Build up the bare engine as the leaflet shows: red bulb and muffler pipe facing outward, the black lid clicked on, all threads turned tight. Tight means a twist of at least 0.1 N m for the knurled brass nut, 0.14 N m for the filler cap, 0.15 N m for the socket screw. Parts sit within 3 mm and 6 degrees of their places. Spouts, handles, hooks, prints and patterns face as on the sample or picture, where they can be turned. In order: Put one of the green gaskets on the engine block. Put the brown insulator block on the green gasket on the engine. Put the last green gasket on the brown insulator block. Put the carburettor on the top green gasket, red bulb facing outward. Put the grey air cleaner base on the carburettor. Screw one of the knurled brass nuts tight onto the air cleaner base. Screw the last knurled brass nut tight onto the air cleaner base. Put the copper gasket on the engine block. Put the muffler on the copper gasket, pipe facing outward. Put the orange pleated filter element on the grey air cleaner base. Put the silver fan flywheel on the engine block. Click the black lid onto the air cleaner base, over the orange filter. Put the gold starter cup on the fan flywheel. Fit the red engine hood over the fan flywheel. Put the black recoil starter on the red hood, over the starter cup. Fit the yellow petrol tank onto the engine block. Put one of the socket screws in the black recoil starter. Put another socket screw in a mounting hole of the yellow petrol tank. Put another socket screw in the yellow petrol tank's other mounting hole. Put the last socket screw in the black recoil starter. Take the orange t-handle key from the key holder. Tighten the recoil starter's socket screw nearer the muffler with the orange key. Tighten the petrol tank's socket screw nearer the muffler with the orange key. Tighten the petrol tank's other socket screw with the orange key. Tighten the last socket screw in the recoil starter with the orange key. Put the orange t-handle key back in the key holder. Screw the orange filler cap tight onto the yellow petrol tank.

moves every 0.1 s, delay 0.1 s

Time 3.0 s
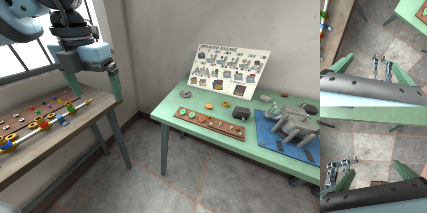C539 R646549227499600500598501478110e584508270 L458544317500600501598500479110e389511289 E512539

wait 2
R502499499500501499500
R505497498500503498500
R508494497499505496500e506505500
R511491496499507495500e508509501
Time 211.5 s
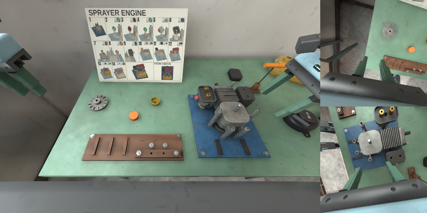C555 R577567300476597499498500600070e639535245 L420554301500600501600500500036e362522252 E500554

B515468500
B516466499
B516464499
B517463500
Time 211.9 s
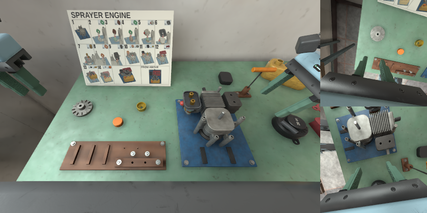C555 R577567300476597499498500600070e639535244 L420554301500600501600500500036e361522252 E500554

B517463500
B517463499
B517463499
B517464500
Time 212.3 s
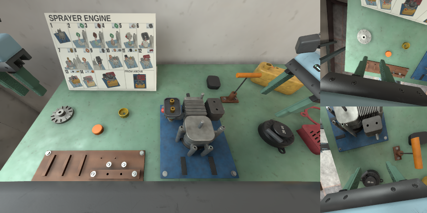C555 R577567300476597499498500600070e639535244 L420554301500600501600500500036e361522251 E500554

B516466500
B515468499
B514470499
B512473500
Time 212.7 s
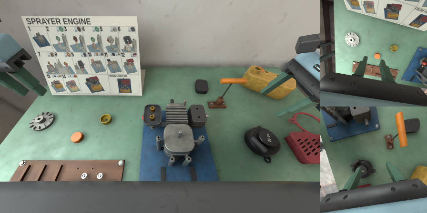C555 R577567300476597499498500600070e639535245 L420554301500600501600500500036e361522252 E500554

B510477500
B509481500
B507485500
B505489500
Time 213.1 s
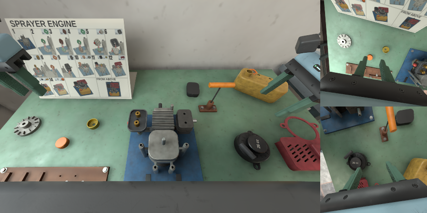C555 R577567300476597499498500600070e640535245 L420554301500600501600500500036e362522252 E500554

B503493500
hold
hold
R500500502500501500500
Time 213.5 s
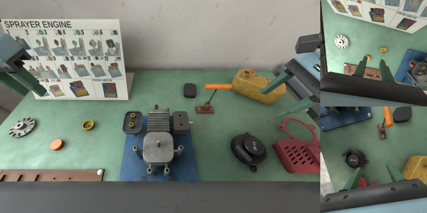C555 R577567300476597499498500600070e641535245 L420554301500600501600500500036e363522252 E500554

R505501511500507500500
R511503523500514500500
R516504538500522499500
R520505549500529499500
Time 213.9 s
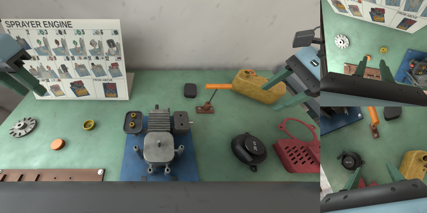C555 R580567307476597503513500599070e640535246 L420554301500600501600500500036e363522253 E500554

R522505553500532499500
R524505553500533499505e489498522
R524505553500533499500e487497524
R524505553500533499500e484498527
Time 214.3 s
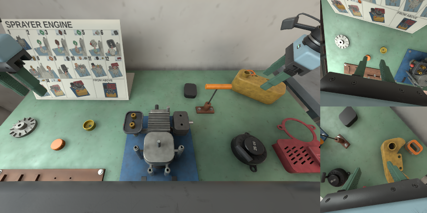C555 R589570330482597512557500582075e636536255 L420555301500600501600500500036e363522253 E500554

R523506553500532499500e481499529
R523505553500532499500e477497532
R524509552500532499500e474499532
R523514550500531499500e470500533
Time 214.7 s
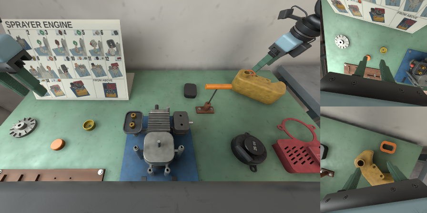C555 R599572353490598518589500546075e628535268 L420555301500600501600500500036e363522253 E500554

R519526541500526499500e472505529
R514536530500519499500e478510519
R508534516501510499500
R503522506
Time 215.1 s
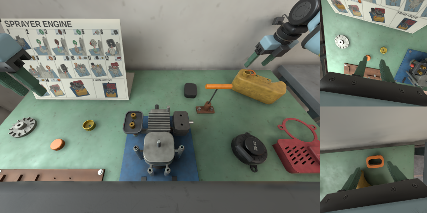C555 R606584368498598519599500514075e616537280 L420554301500600501600500500036e363522252 E500554

R501511501501501500500
hold
hold
hold
R500505500500504500500
